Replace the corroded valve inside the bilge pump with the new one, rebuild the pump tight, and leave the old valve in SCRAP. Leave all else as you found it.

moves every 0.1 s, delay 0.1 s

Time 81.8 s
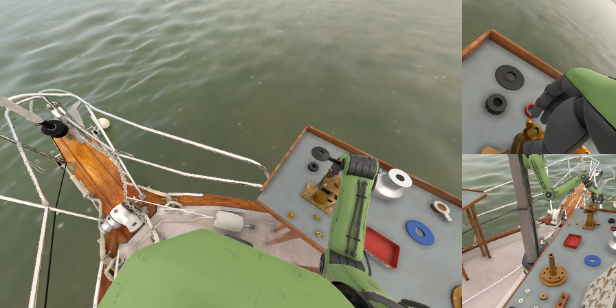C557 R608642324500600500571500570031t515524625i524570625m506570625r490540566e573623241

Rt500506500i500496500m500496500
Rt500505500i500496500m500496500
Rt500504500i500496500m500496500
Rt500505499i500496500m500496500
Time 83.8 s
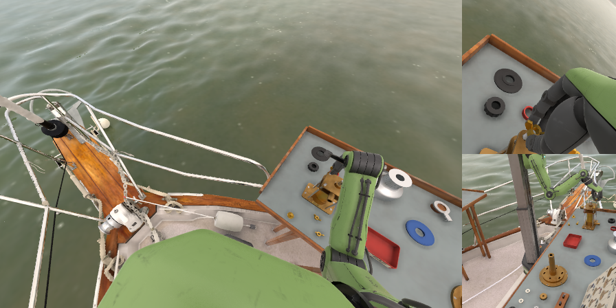C557 R607636324501600500570499571010t515531624i524556626m506556625r490540560e574623242

R468505488500490500500
R459513484500488501500r500501498
R456520480501488501500m500496498r500501498
R458527476501488501500
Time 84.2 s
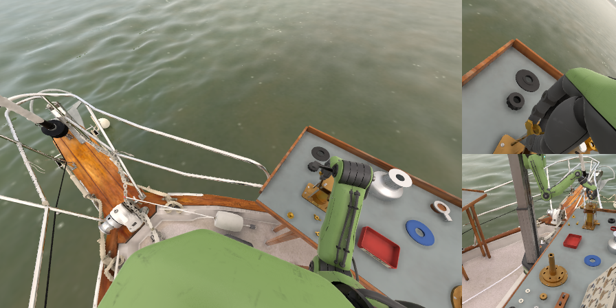C557 R593639318501600501559499581010t516531624i524556626m506556625r490541558e566627237

R464533474500490501500
R472538474500492501500r500501499
R483544476500495500500t500509498
R494549480
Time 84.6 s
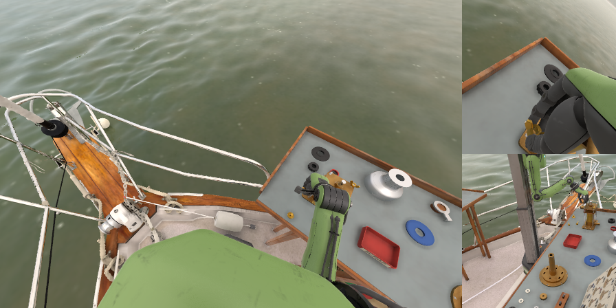C557 R579654307500600501547499588010t516531624i524556626m507555625r490543556e552631220

R505550485499500499500i499495498
R513550491499502500500
R515544496499503500500t500510497m499495498
R511536498500503501500
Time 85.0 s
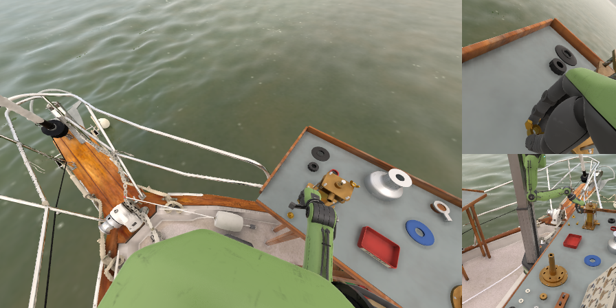C557 R582675301501600500548500588010t516531624i524556625m507555625r490543556e550630209

R506526499
R502517500
R501509500
hold
